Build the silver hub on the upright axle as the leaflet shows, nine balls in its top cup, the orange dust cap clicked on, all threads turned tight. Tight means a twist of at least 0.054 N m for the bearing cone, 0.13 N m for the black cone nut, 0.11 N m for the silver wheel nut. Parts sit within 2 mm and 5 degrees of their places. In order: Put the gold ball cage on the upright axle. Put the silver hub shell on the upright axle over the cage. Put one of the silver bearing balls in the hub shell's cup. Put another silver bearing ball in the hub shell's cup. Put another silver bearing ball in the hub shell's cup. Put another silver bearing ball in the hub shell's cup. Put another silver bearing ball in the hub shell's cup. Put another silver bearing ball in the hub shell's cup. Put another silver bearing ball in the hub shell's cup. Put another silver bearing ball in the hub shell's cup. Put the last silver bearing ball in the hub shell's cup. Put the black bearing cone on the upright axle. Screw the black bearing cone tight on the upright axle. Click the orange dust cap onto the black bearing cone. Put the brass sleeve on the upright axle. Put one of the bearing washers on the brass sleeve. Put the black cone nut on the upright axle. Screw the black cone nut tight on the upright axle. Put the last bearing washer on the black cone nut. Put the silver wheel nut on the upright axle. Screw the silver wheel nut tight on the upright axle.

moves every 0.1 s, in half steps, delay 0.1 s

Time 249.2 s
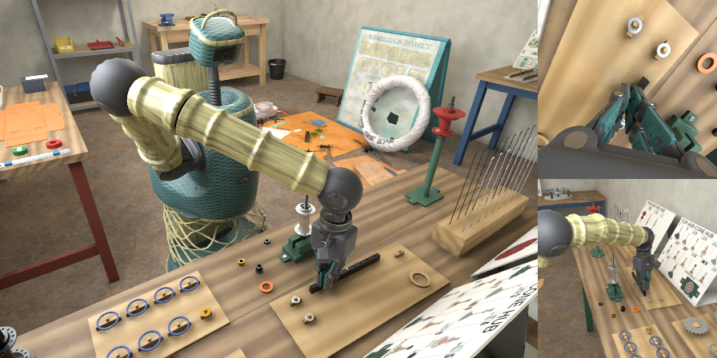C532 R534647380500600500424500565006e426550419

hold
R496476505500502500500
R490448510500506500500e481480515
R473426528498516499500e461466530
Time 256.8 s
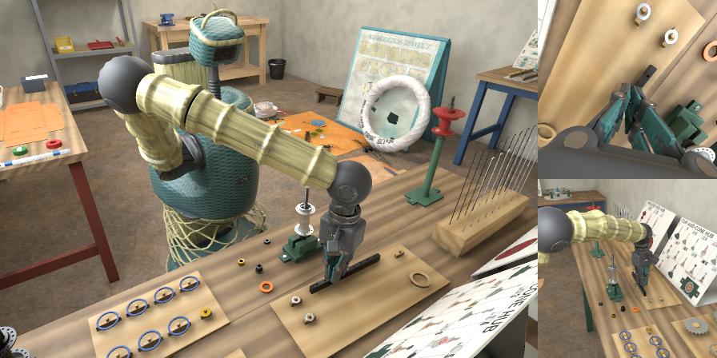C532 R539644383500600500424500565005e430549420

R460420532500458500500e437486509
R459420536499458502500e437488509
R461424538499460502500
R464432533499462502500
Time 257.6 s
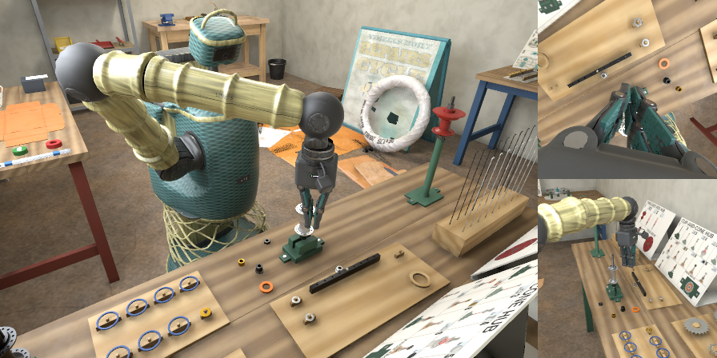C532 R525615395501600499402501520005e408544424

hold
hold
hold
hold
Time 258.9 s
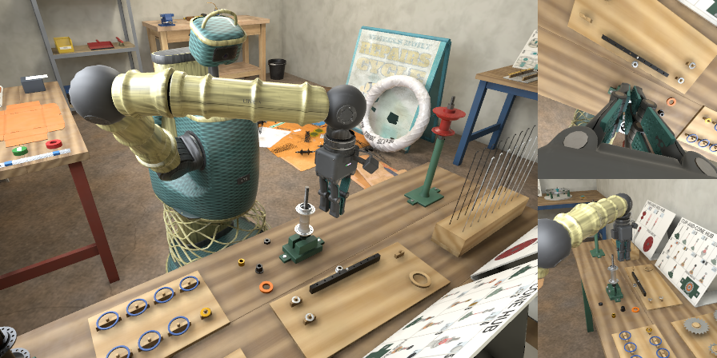C532 R537615404500600500426500432005e417553415

R496504545500410500500e493526477
R485506539500410500500e484530475
R472506529500412500500e474536472
R465506519500416500500e468536473
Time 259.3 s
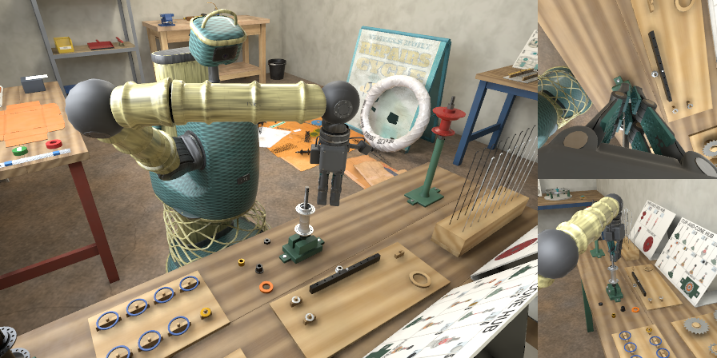C532 R536616414500600500493500400005e416559410

R469508507500432500500e472530478
R478506498499454502500e482522484
R491502498500478503500
R498500499502494501500
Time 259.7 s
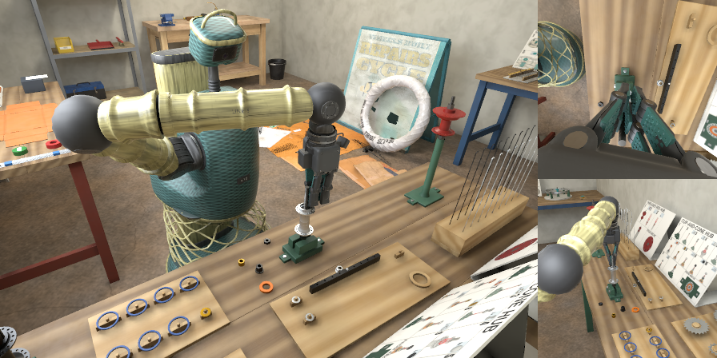C532 R530617415500600500537500407005e410565406

R500500500
hold
R500500500500500500507
hold
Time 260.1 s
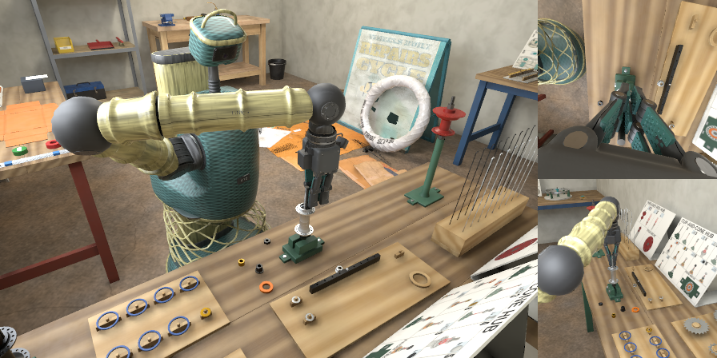C532 R530617415500600501538500407005e410566405

hold
hold
R503498502
R521494506500502500500
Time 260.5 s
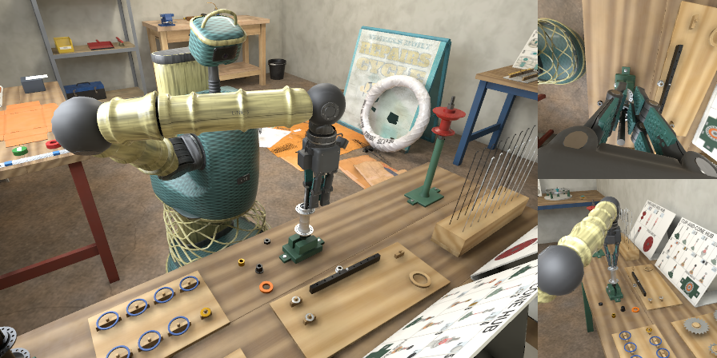C532 R530617415500600501538500407013e410566405

R541494506500504500500
R559504490500516500500
R563522465500528500500e559500503
R552546447500534500500e548514494
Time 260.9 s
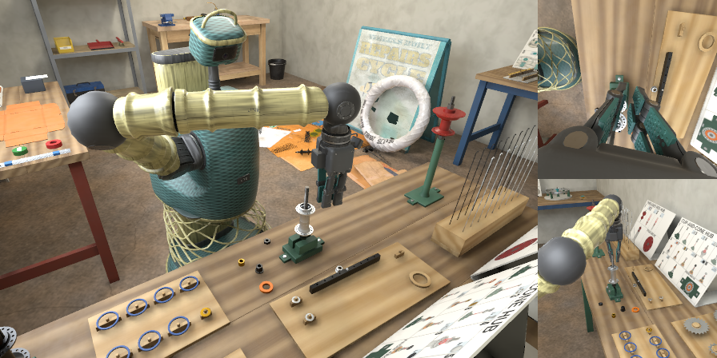C532 R540617414500600501530500405013e417564407

R537564440498536499500e533522487
R528570435498536499500
R526572434500536497500
R526572437500534497500
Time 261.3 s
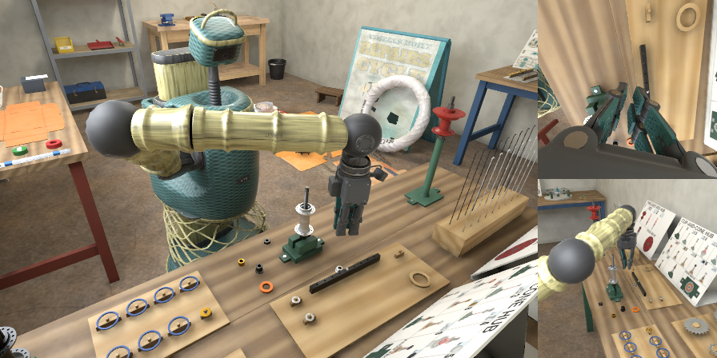C532 R547631401500600500504500400013e426567405

R523566442498532499500e527528485
R519550456500524500500
R512534471500516500500
R504514485498508499500
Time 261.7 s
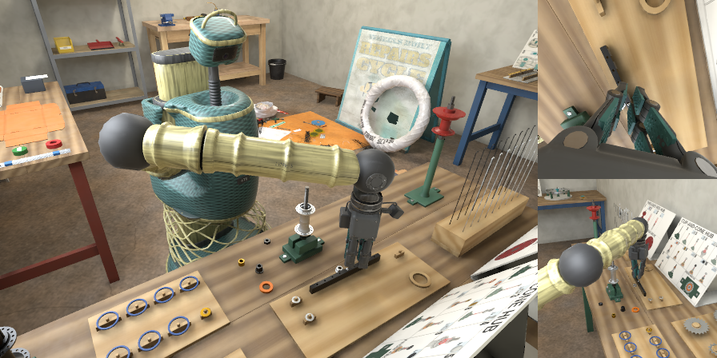C532 R552643390500600501484501401013e432573402

hold
hold
hold
R500500503
hold
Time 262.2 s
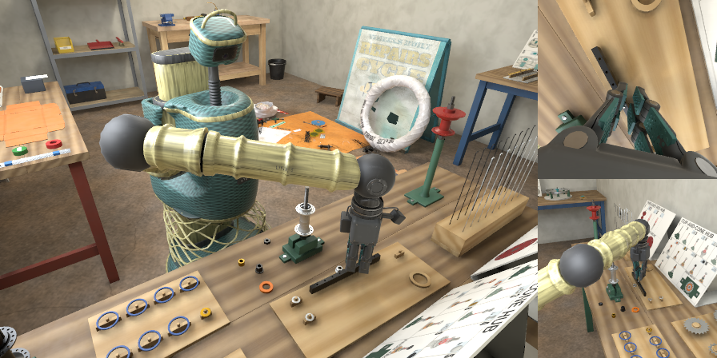C532 R552644389501600500482500402013e432573402

hold
hold
R500510500
R499518502
R499516502
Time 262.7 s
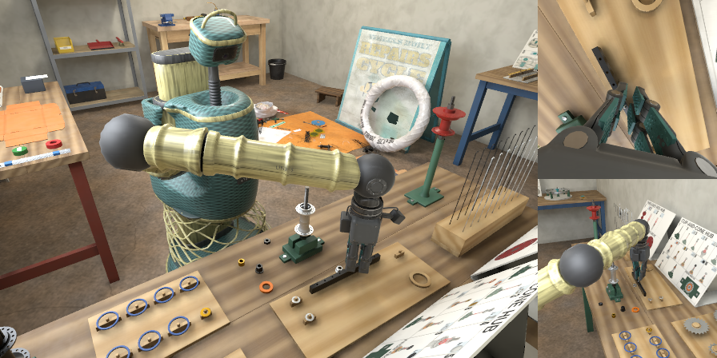C532 R552645389501600500482500402013e432573402

R500508500
hold
R500502500500500500494
hold
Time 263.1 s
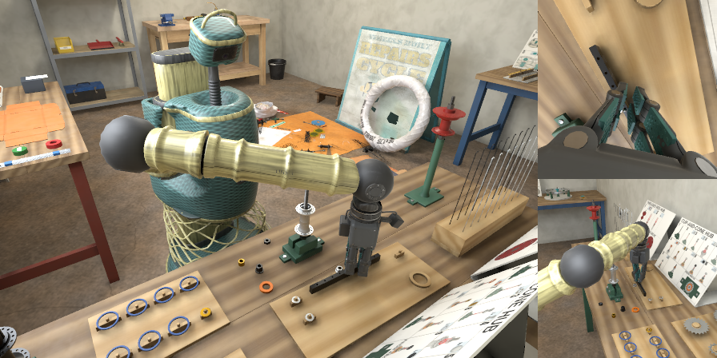C532 R552647389501600500482500402013e433574401

hold
hold
hold
R502500501500500500497
hold
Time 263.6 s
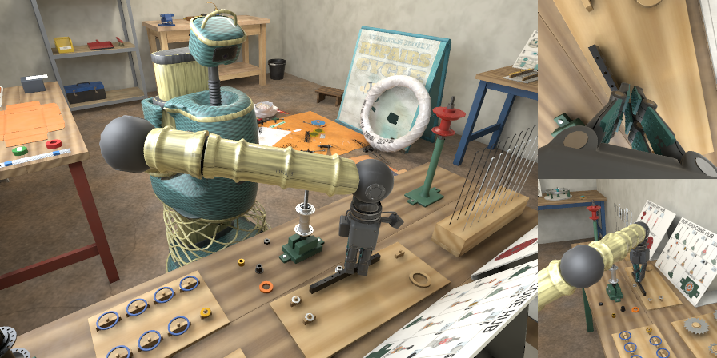C532 R552647389501600500482500402006e432574401

hold
R499480502
R495458506500504500500
R485434519500520500500e481472515
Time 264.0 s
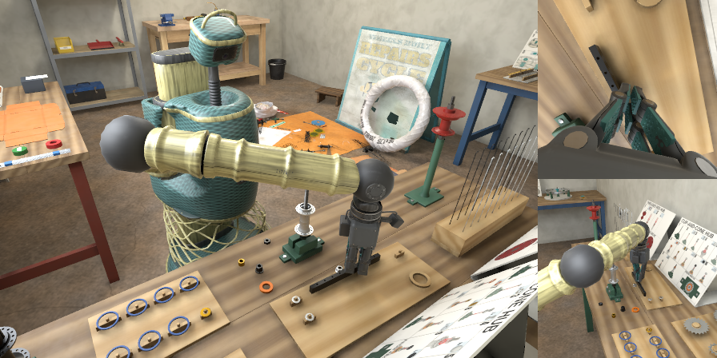C532 R552646389500600500482500402005e432573402

R473422532500536500500e468460521
R463418537500544500500e462450529
R462418542500546500500e459448534
R461424543500546500500e460452535
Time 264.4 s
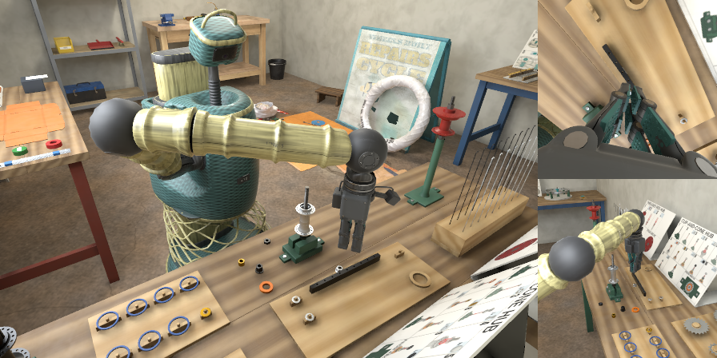C532 R547631394501600500460500408005e426565406

R462434542502542501500e463456532
R470450532503532500500
R481468521502520501500
R493488509502510501500
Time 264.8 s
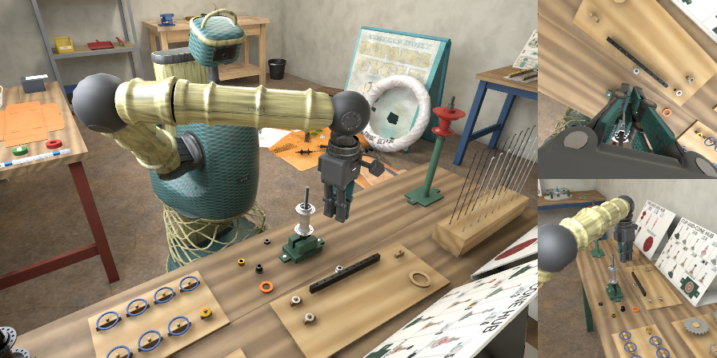C532 R539616403501600499435500424005e418556413

hold
hold
R499500502
hold
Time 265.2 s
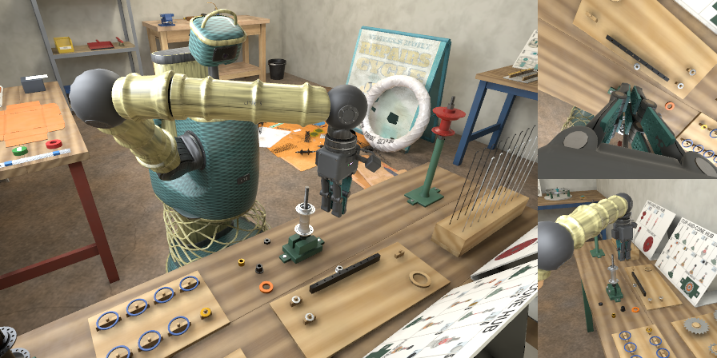C532 R538615404501600500432500427005e417555414

hold
hold
R499500517499472502500
R497502533499442502500e494518485
R482506536500430500500e479528478
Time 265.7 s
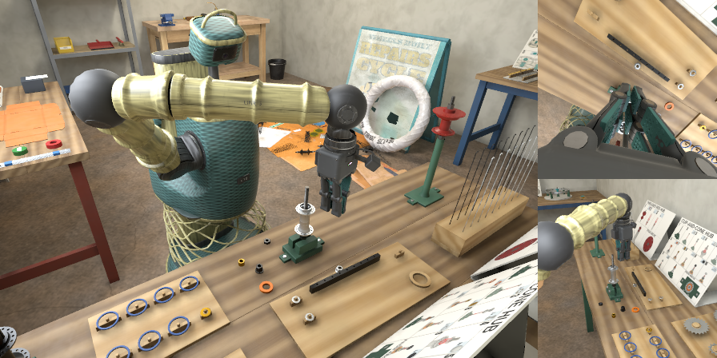C532 R538615405500600500438500422005e417555414

R466510527500432500500e464528477
R464508517500448500500e465524480
R473506509500466500500
R486504502500484500500
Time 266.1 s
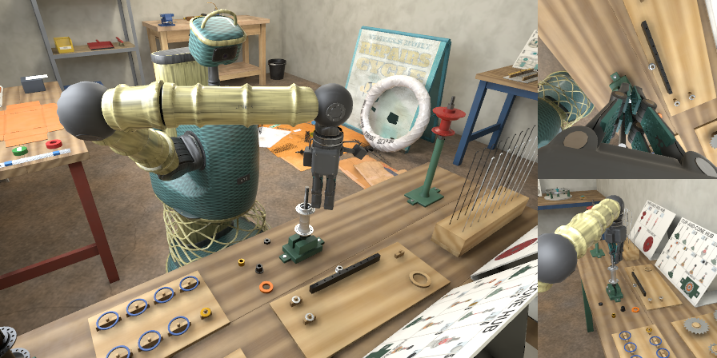C532 R532617411501600500480500402005e411560409

R496500499500494500500
R499500502
hold
R500500503500500500507
